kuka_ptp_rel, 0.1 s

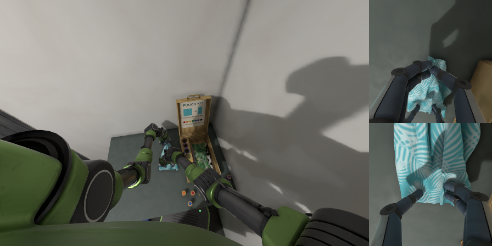R joints -50 28 31 48 -49 89, 367 214 17, 0 -1 -100, 37 -93 1, 41, tips 0 -23 145, 12 35 146, -12 36 146. L joints 16 14 59 42 -73 84, 536 275 47, 0 0 -100, 37 -93 0, 0, tips 0 8 144, 12 -5 144, -12 -6 145. Torso joints 820. Base. Camera 104 17 1016, 56 12 -82, 22 -98 0

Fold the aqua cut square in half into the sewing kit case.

R: PTP_REL {A1 -0.02, A2 0.03, A3 -0.05, A4 -0.01, A5 0.02, A6 0.01}
R: GRIP(33.3)
